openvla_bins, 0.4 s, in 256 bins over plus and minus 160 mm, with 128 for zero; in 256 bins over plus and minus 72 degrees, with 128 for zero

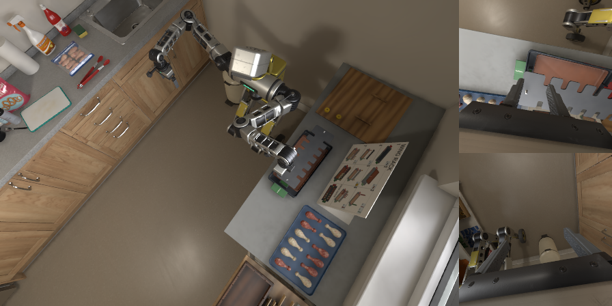R -366 -442 1356, 9 32 94, -77 -57 27, 110. L 260 80 1087, 12 33 93, 64 -75 18, 46. Base. Camera 1281, -9 -32 -94

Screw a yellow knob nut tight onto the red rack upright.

128 128 128 128 128 128 255 197 82 139 120 122 98 107 128 128 128
